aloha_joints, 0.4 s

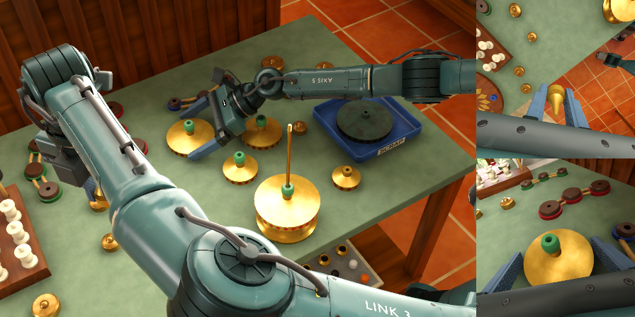R joints 52 16 -49 40 -83 30 -60, 714 -120 16, 65 58 -50, 66 -75 0, 110. L joints 113 25 -112 55 114 -93 123, 592 224 295, -1 0 -100, -99 -11 1, 27. Torso joints 379. Base. Camera 195 504 891, 35 -54 -77, -87 -49 -5
[1.979, 0.435, -1.960, 0.965, 1.993, -1.623, 2.149, 0.25, 0.905, 0.280, -0.863, 0.690, -1.444, 0.529, -1.055, 1.00, 0.379, 0.000, 0.000, 0.000]

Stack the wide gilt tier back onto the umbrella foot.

[1.979, 0.435, -1.960, 0.965, 1.993, -1.623, 2.149, 0.00, 0.908, 0.279, -0.864, 0.686, -1.444, 0.532, -1.052, 0.60, 0.379, 0.000, 0.000, 0.000]
